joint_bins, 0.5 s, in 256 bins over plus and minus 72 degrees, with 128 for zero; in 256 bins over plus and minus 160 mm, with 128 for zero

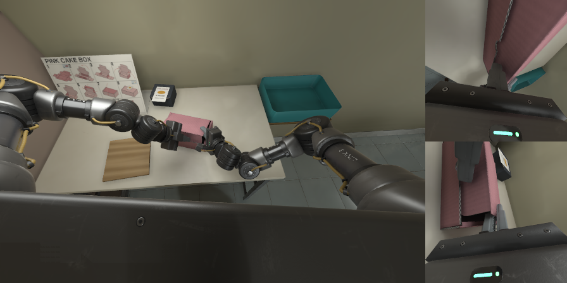R joints 59 10 -126 103 57 -55 -25, 505 67 110, 78 53 -34, 41 -2 91, 4. L joints 78 43 -113 123 -29 -32 42, 457 135 103, 33 -47 -82, 88 -16 45, 0. Torso joints 827. Base. Head 3 60. Camera 117 4 686, 50 3 -87, 5 -100 0

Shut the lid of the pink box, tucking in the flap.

127 128 129 128 129 129 126 1 141 134 131 132 117 139 137 1 127 128 128 128 128 128
